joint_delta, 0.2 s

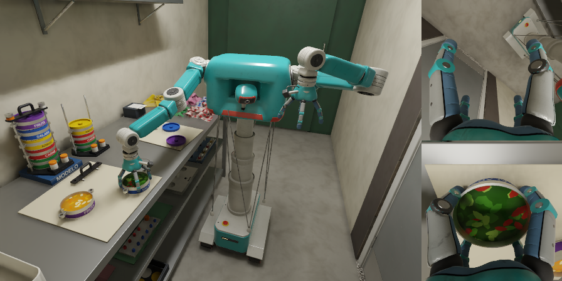R joints 78 6 110 29 -87 -74 22, 611 -350 35, -1 0 -100, 71 -70 0, 108, tips 0 -61 124, 61 0 124, 0 60 124, -59 0 124. L joints 79 69 -48 111 -76 108 -28, 408 278 340, 0 0 -100, 0 -100 0, 126, tips 0 73 123, 73 0 123, 0 -73 123, -73 0 123. Torso joints 480. Base. Camera 1307 241 696, -83 -29 -47, -33 94 0

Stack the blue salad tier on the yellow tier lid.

R527482517555489491471485t500536498i444500490m500444489r553500490 L501502501500502501500500 T499
